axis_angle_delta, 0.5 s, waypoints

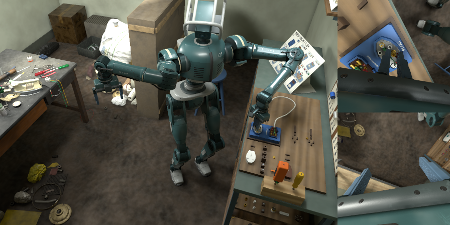R 164 -571 345, 0 0 -100, 0 100 0, 110. L 386 209 81, 1 0 -100, -100 -8 -1, 15. Base. Camera 1252 -659 1253, -68 25 -69, 35 94 0

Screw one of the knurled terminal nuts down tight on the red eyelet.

right position: -0.1 0.1 0.0; rotation: -0.96 -0.20 0.19 0.1
left position: 0.1 0.0 0.0; rotation: -0.01 0.00 1.00 68.7
base: 0.0 0.0 0.0
